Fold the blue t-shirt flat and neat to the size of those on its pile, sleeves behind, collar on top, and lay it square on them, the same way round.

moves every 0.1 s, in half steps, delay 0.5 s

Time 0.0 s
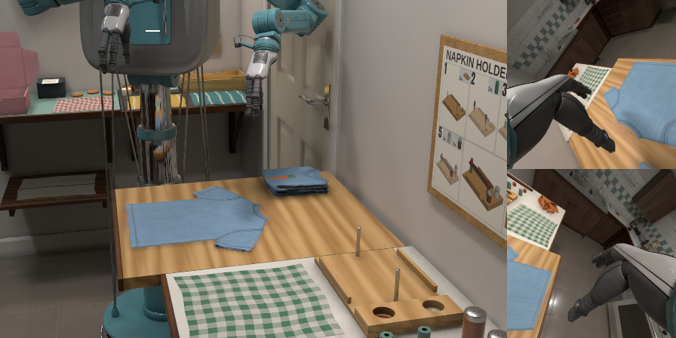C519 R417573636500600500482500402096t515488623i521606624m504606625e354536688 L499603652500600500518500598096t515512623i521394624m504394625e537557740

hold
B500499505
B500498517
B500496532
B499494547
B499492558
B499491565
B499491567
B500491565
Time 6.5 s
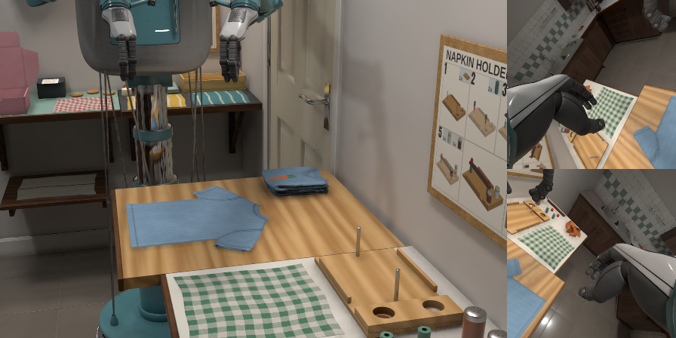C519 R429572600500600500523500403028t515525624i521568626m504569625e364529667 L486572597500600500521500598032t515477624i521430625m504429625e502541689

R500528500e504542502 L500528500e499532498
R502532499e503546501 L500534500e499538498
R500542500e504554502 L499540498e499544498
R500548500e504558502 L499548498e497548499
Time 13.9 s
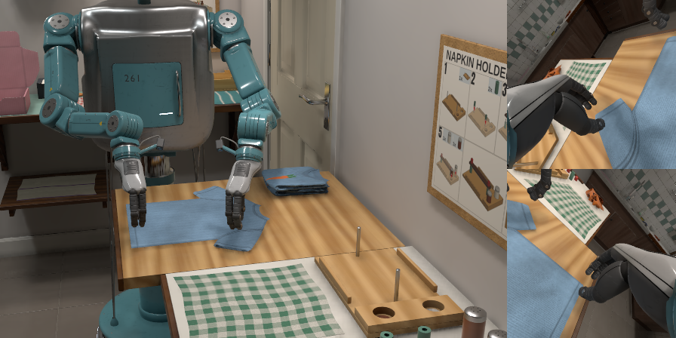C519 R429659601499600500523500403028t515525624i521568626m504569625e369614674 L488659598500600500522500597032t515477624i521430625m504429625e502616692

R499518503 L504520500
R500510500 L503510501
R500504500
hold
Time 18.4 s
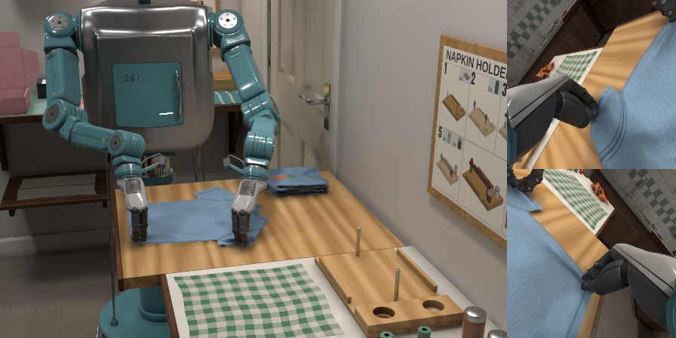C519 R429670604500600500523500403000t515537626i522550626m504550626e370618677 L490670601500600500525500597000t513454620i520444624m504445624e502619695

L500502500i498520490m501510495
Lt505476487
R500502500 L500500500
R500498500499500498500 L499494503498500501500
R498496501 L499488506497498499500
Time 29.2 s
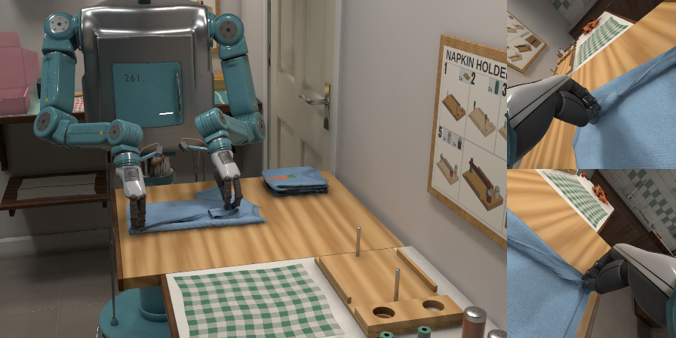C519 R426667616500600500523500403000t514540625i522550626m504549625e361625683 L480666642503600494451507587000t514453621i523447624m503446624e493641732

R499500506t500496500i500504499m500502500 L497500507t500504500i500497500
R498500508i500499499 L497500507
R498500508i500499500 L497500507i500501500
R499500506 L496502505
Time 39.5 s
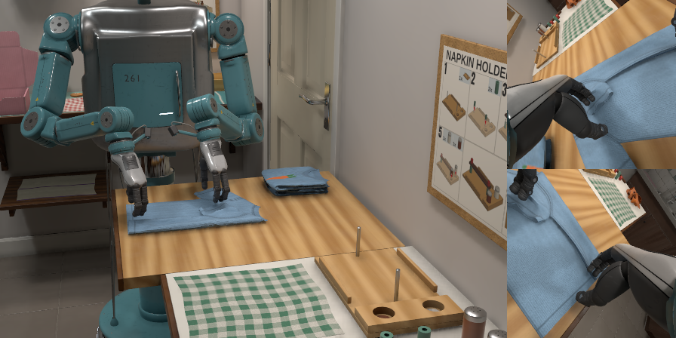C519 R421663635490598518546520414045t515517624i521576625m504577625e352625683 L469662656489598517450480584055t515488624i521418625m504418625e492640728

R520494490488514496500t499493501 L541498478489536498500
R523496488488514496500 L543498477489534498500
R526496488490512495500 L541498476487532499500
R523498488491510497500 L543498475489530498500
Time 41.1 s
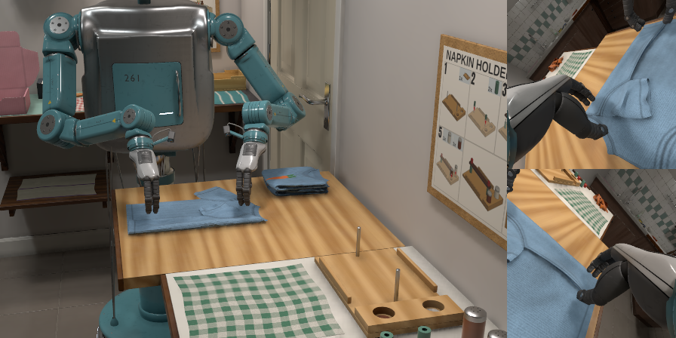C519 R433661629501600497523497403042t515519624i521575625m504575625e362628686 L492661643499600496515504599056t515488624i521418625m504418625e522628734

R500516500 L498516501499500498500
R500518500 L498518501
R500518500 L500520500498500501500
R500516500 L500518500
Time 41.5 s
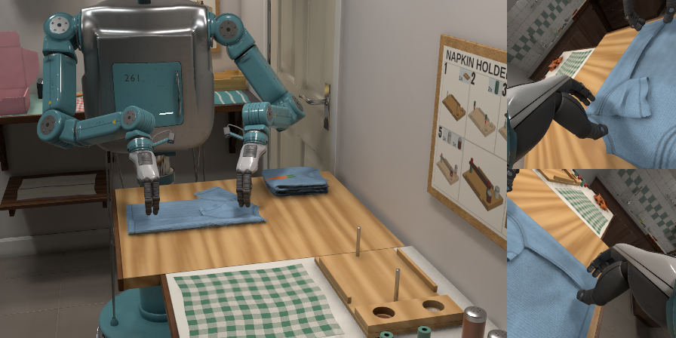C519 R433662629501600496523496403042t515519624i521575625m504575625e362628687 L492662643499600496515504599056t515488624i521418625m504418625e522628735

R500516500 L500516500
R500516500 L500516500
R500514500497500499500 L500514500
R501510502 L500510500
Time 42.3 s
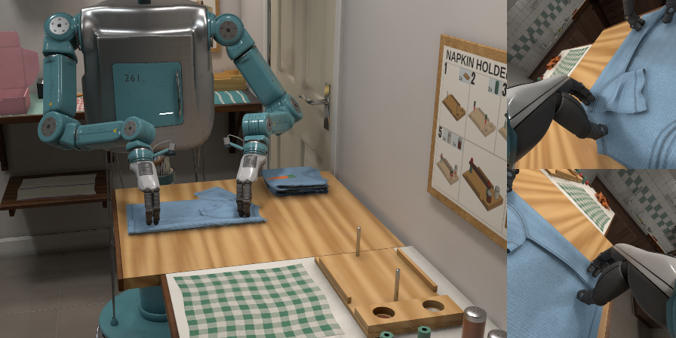C519 R433669628501600495523495403042t515519624i521575625m504575625e362630689 L491669643499600495515505599056t515488624i521418625m504418625e520630737

R500502500e497496495 L500502500
R500504500
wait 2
R501502497t500498500i500501500m500502500 L501502497500498500500t500502500i500498500m500498500
R501502494t500492500i500507500m500507500 L501502494500494500500t501508500i500493500m500492500
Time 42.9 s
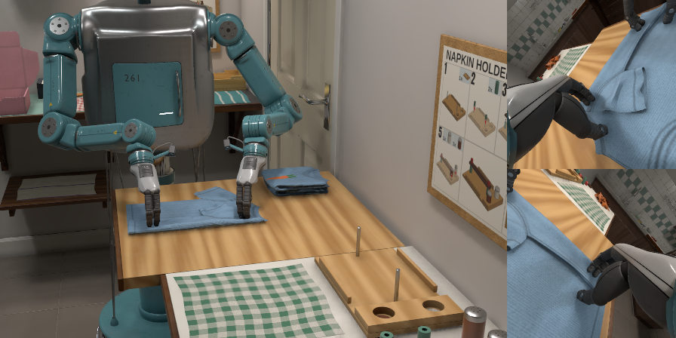C519 R433670629501600494523494403042t515519624i521575625m504575625e361630689 L491670643499600495515505599056t515489624i521418625m504418625e520630737

R500502493503500501500t500487500i500510501m500511501 L502502492500492500500t501514500i500489500m500486500
R500502493t500486499i500508500 L502502492500492500500t501514499m500487499
R503502493t500489499i500504500 L502502492500494500500t500512499m500490499
R503500493t500492500m500502500 L503502493500494500500t500508499m500497500
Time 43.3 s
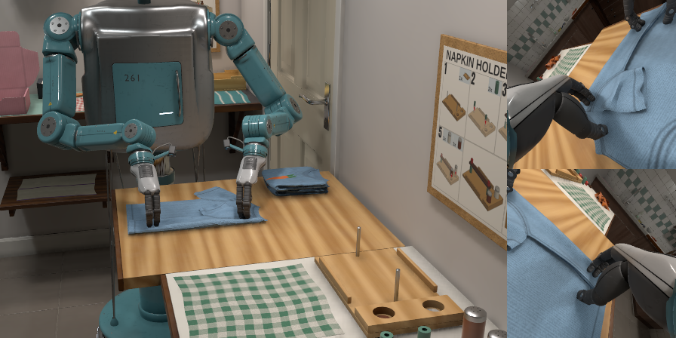C519 R433670628501600494523494403042t515518624i521575625m504575625e361629689 L491670642499600495514505599056t515489624i521418625m504417625e520630737

R501500494 L503502493500492500500m500501500
R500500493t501498500 L503500493502492499500t500495501i500502501
Rt500505501i500498500m500499500 L501500494t500485502i500507501m500504501
Rt500513500i500493499m500496499 Lt500477501i500511500m500506500
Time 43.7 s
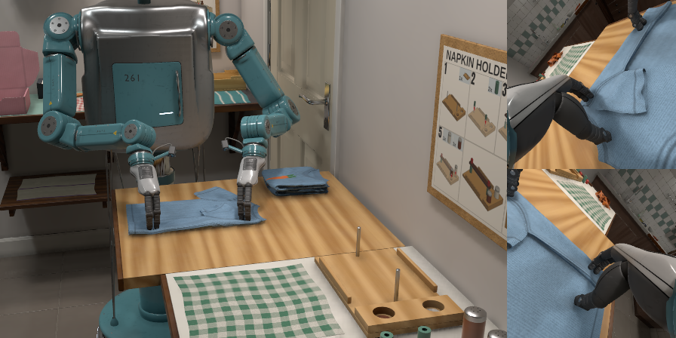C519 R433670627501600496523496403064t515506624i521585625m504585626e362629688 L492670641499600496509504599082t515502624i521407625m504403625e518631735

Rt500519499i500489499m500494499 Lt501478500i500512500m500507500
Rt501517499i500490499m500494499 Lt501487499
Ri500493500m500493500 Lt500493498i500507499m500507500
R500502500t500504500i500496500m500493500 Lt500496499i500507499m500509500
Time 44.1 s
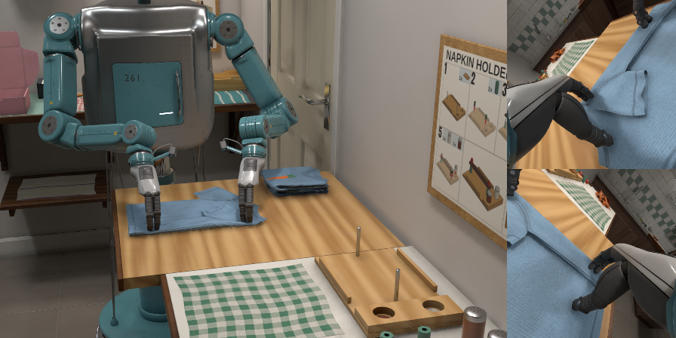C519 R433670626501600496523496403067t515503624i521585625m504585626e363628687 L492670640500600497505503600078t515500625i521409626m504404625e516632734

Rt499500500 Lt500499499m500508500
Ri500498500m500496500 Lm500506500
hold
Rt500498500m500498500 Lt499501501
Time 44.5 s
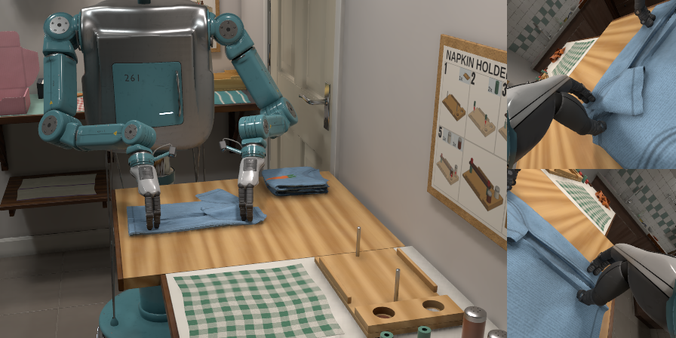C519 R433670626501600496523496403039t516522624i521573624m504578624e363628687 L492670639500600497505503600048t516480624i521421626m504412625e516632734

Lm500502500
hold
Ri500500501 Li500501500
Lm500502500
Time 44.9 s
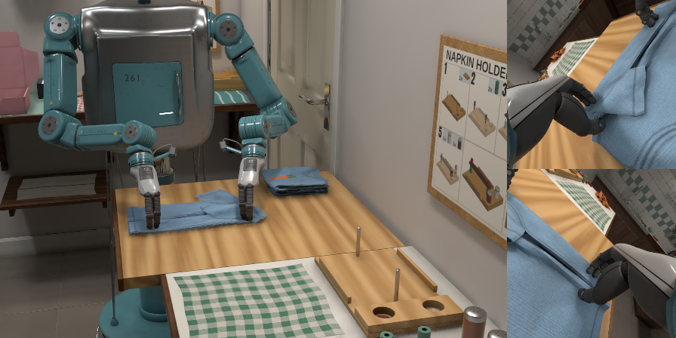C519 R433670626501600496523496403035t515521624i521570625m504572625e363628687 L492670640500600496505504600041t515479624i521426625m504421625e516632734

hold
Rm500499501
Li500501500
R500500500 L501500502
Rm500499500
R499500503
L499500503
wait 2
R500500500 L500500500
hold
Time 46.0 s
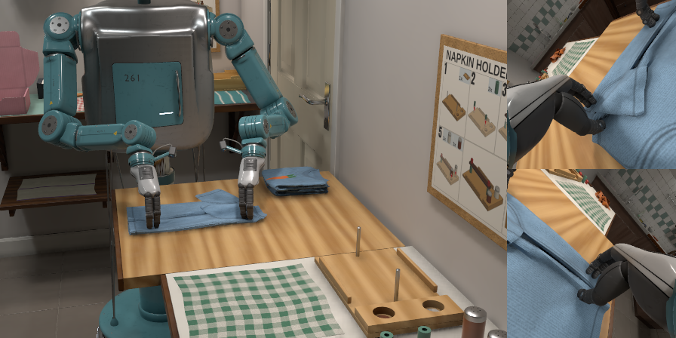C519 R433670626501600496523496403035t515521624i521570626m504571626e363628687 L492670640500600496505504600039t515480624i521427625m504423625e516632734

hold
Rm500499500
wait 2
R500494500 L500494500
R500488500i500499500 L500486500
R500482500 L500482500
R500480500 L500480500
R500480500t500496501i500507500m500507500 L500482500t500506500i500494500m500497500
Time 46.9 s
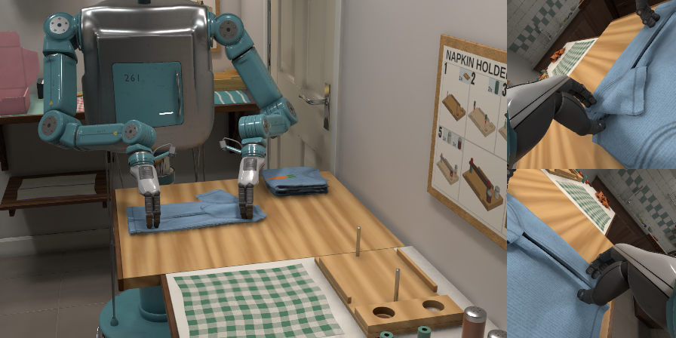C519 R433670626501600496523496403035t515521624i521570626m504570626e363628687 L492670640500600497505503600039t515480624i521427625m504424625e517632734

R500484500t500491501i500513500m500513500 L499484498t500512500i500488500m500491500
R500492500t500488501i500515500m500514500 L499490498t500516500i500484500m500486500
Rt500491500 Lt500515500i500485500m500487500
Li500491500
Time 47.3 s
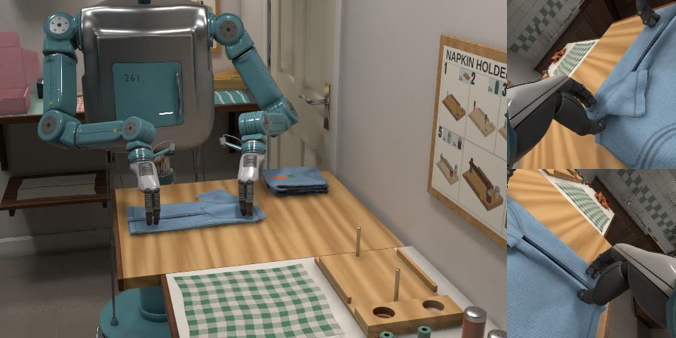C519 R433667626501600496523496403034t515520624i521569626m504570626e363628687 L492666640500600497505503600039t515480624i521427625m504424625e517631734

hold
hold
R501500497503500501500t500505500i500496500m500495500 L498500497500498500500t500496500i500505500m500505500
R502498496 L494500494500496500500t500496500
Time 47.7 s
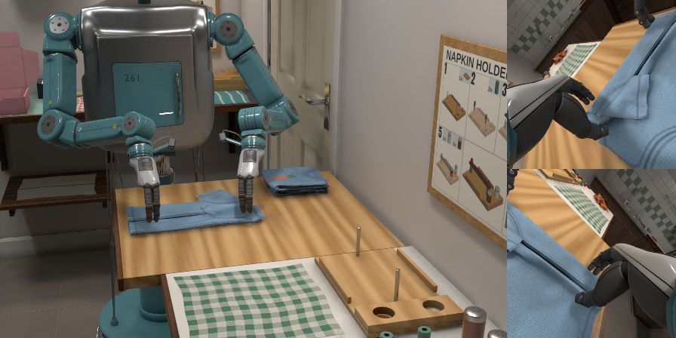C519 R433665626501600496523496403060t515509625i521585626m504584626e363628686 L492664640500600497505503600070t515495625i521411625m504410625e518631733

R503498493t500505500i500496500m500495500 L492500491500494500500t500496500i500505500m500505500
R502500492t500504500i500495500m500494500 L491500489503494501500t500496500i500505500m500505500
R502500492503500501500t500504500i500495500m500494500 L490498488503494501500t500496500i500505500m500505500
R505498492t500504500i500495500m500494500 L487498487502492499500t500496500i500505500m500505500
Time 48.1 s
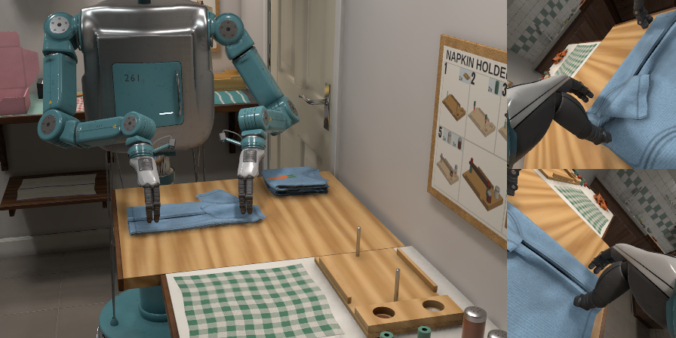C519 R433665626501600496523496403061t515509625i521585626m504584626e363627686 L492664640500600496504504600076t515499625i521408625m504408625e517631733

R505498492t500504500i500494500m500494500 L488500489502492499500t500496500i500505500m500505500
R505498492t500504500i500494500m500494500 L490500488503492501500t500496500i500505500m500505500
R503498491503500501500t500504500i500494500m500494500 L490498488501492502500t500496500i500505500m500505500
R502500492t500505500i500494500m500494500 L488498489500494500500t500496500i500505500m500505500
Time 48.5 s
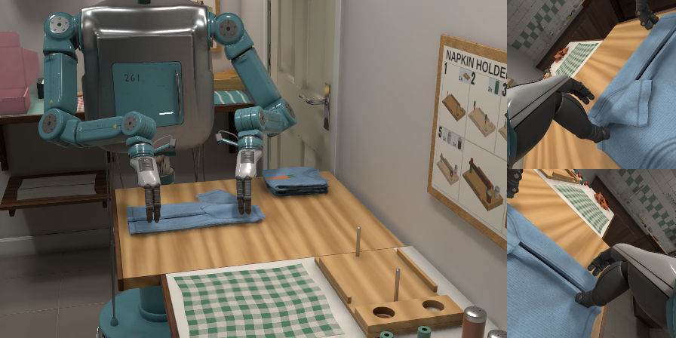C519 R434664625500600498523498403048t515515625i521579626m504576626e364626685 L490664638500600498500502600063t515494625i521415625m504416625e515632730

R501500494t500505500i500494500m500494500 L492500491502496499500t500496500i500505500m500505500
R502500496t500505500i500494500m500494500 L495500492502496499500t500496500i500505500m500505500
Rt499505500i500494500m500494500 Lt500496500i500505500m500505500
Rt499505500i500494500m500494500 L499500498500498500500t500495500i500505500m500505500
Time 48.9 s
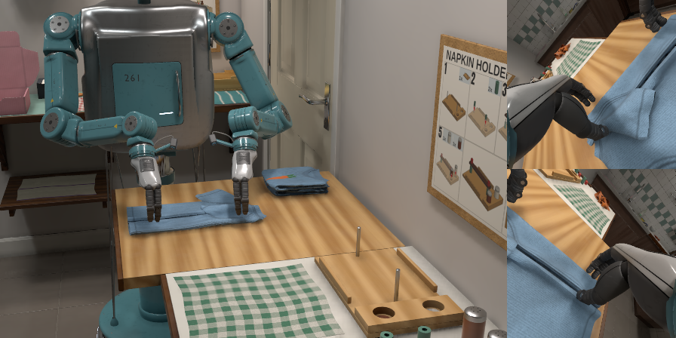C519 R435664623500600499523499403036t516519625i521571626m504569626e366625684 L488664635500600499494501600053t515489625i521421625m504422625e511633726

Rt500506500i500494500m500494500 Lt500495500i500505500m500505500
R500500500t500506500i500493500m500494500 Lt500495500i500505500m500505500
Rt500506500i500493500m500494500 Lt500495500i500505500m500505500
Rt500506499i500493499m500495499 Lt500495500i500505500m500505500
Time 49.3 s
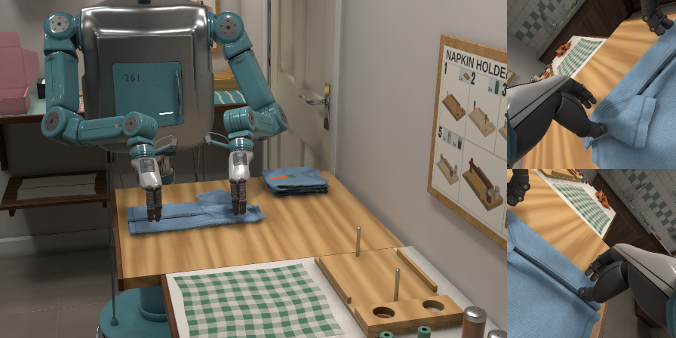C519 R435664622500600500523500403022t515525625i521564626m504561626e366625683 L486664634500600500491500600042t515485625i521428625m505428625e509633724

Rt500506499i500494499 Lt500494500i500505500m500505500
Rt500505500 Lt500494500i500506500m500505500
Rt500504500m500499500 Lt500494500i500506500m500505500
Rt500504500 Lt500494500i500506500m500505500
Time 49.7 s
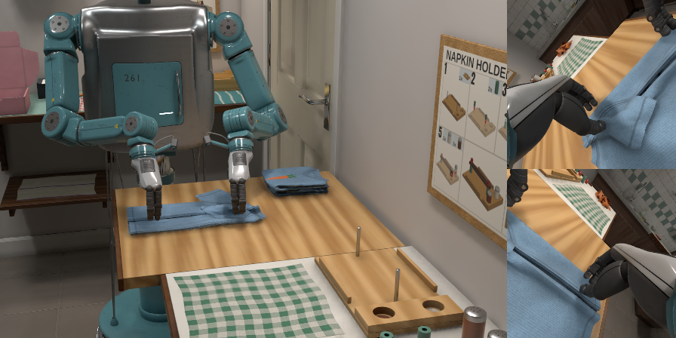C519 R435664622500600499523499403008t515532625i521556626m504554626e366625683 L486664634500600500491500600029t515479625i521434625m505434625e509633724

Rt500505500 Lt500494500i500506500m500505500
Rt501507498i499495498m500498499 Lt500494500i500506500m500505500
Rt501514494i499490496m500495497 Lt500494500i500506500m500505500
Rt501506498i500495498m500498499 Lt500494500i500507499m499505500
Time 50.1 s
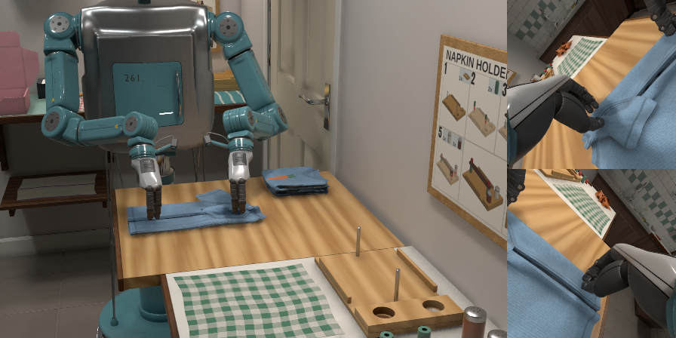C519 R435664622500600499523499403000t515538624i521551625m504551625e366625683 L486664634500600500491500600016t515472625i521441626m505441625e509633724

Rt501502499i500497499m501500500 Lt500494500m499505500
Lt500494500m500505500
Rt500502499i499498499 Lt500492499
Lt500492499
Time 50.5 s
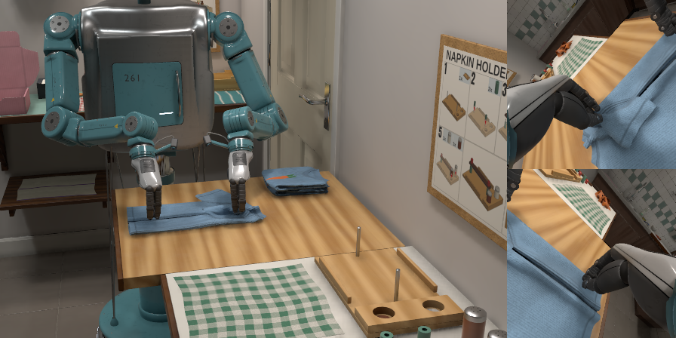C519 R435664622500600499523499403000t515542624i521550625m504549624e366625683 L486664634500600500491500600002t515465625i521448626m505447625e509633724

Rm499500500 Lt500494498i500502499m500502499
Lt501486494i499509496m500505497
Lt503475489i498517493m501509495
Lt505465481i497524488m502512493
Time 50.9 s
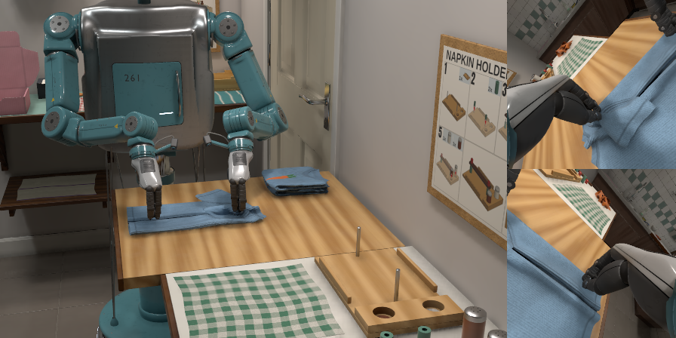C519 R435664622500600499523499403000t515541624i521550625m505549625e366625683 L486664634500600500491500600000t515460626i521450625m504452626e509633724

hold
hold
Lm502510494
hold
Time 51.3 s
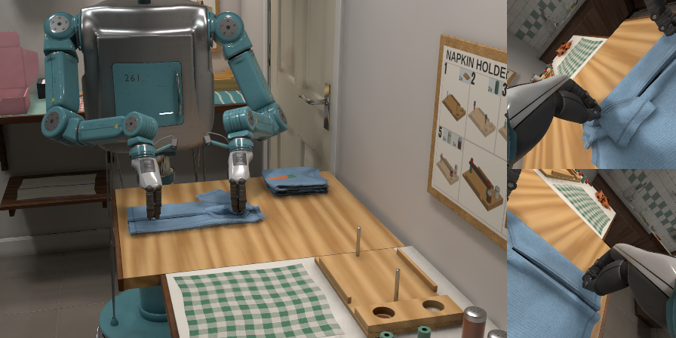C519 R435664622500600499523499403000t515541624i521551625m504549625e366625683 L486664634500600500491500600000t515457624i521450626m504454625e509633724

hold
hold
Lt501503501i500499500m500495501
Li501498501m500494501
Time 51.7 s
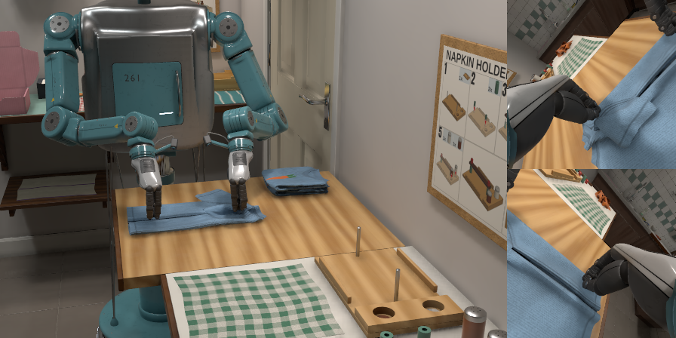C519 R435664622500600499523499403000t515541624i521551625m504549625e366625683 L486664634500600500491500600000t513455624i521451625m503455625e509633724

Lt500502500m499495501
Lt500497498i500503499m499499500
Lt500498499i500503499
Rt501504499i500497499 Lt500497499m500501499
Li500503499m501501499
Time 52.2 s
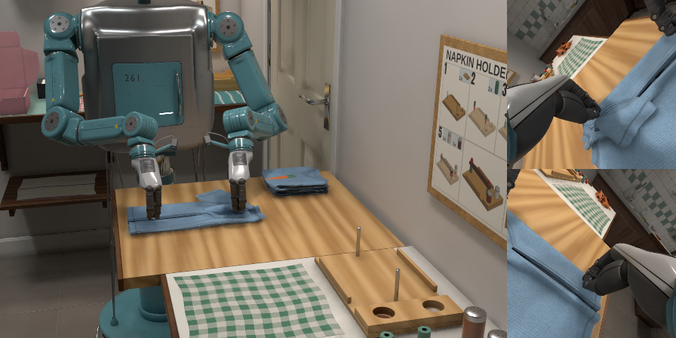C519 R435664622500600499523499403000t515541624i521551625m504549625e366625683 L486664634500600500491500600000t515457624i521448626m504451625e509633724

hold
Rt501503499
hold
R499502498 L501502497t501496499
R501506497 L502504492500498500500
R501508497 L504506488500496500500
R502510499 L505506490500494500500t501497499
R502512499 L503508493i499502499
R501514497i500498499 L501512497
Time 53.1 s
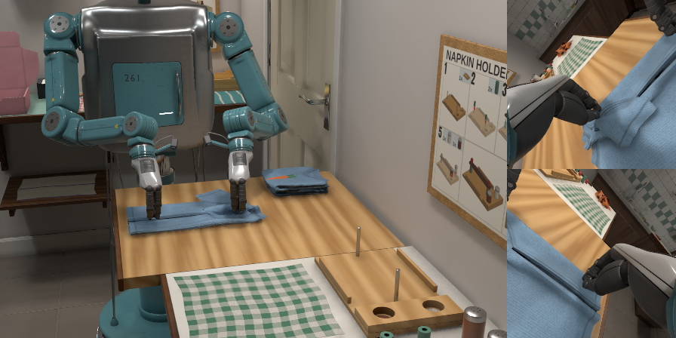C519 R435664622500600499523499403000t515541624i521551625m504549625e366625683 L486664634500600500491500600000t514457624i523449626m504450625e509633724

R501512497 L500514500500498500500
R501512497 L500514500
R501510497 L500514500500498500500t500497499
R501508497t501505499i499494499m500498500 L501514502500498500500t501488495i499510496m501508498
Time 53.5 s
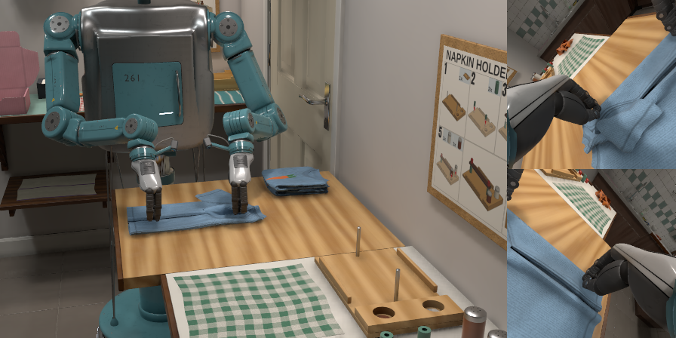C519 R435666622500600500523500403000t515541624i521551625m504549625e367625684 L487665631500600500488500599000t514457624i523449626m504450625e508633723

R500506500t502518493i498486495m501494498 L499510503t503475489i497519492m501512496
Rt504529485i497478489m501490494 Lt505467482i496524488m501515493
Rt505531483i497477488m501490494 L500500500t505468483m502513493
hold
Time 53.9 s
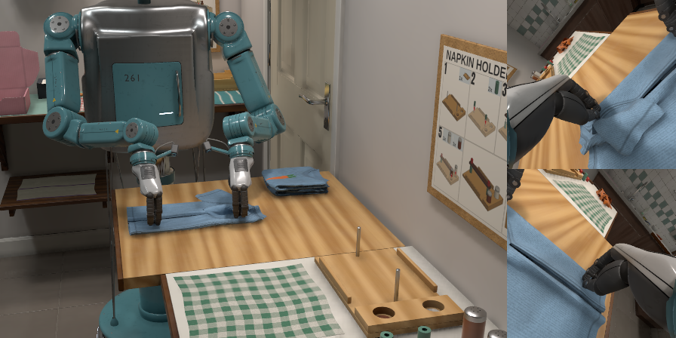C519 R435668621500600500523500403000t515541624i522551625m504549625e367625684 L487668631500600500487500599000t514457624i522448626m504450625e507634723

hold
Rt506528485
hold
hold
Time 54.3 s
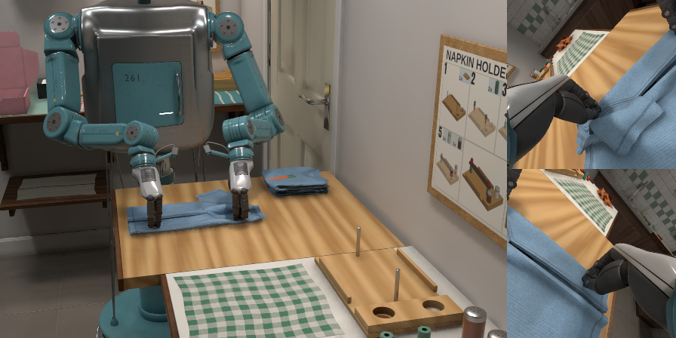C519 R435669621500600499523499403000t513544623i521548625m503547624e367625684 L487669632500600500486500599000t513453623i522452625m504453626e507634724

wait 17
L500502500
L500504500
R501500497 L501504497
L501502494
R501500494 L502500492
R501500494 L502500489
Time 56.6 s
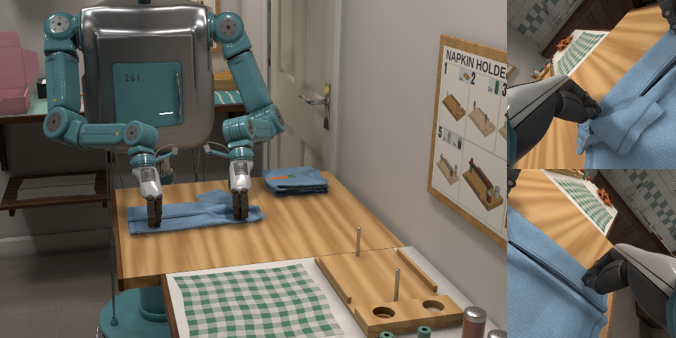C519 R435669621500600499523499403000t514545622i521549625m505547624e367625684 L487669631500600500486500599000t513452623i522452625m503453626e507634724

R503500493 L504502488
R502500492 L504502488
R502500492 L501500487
R502500492 L501500487
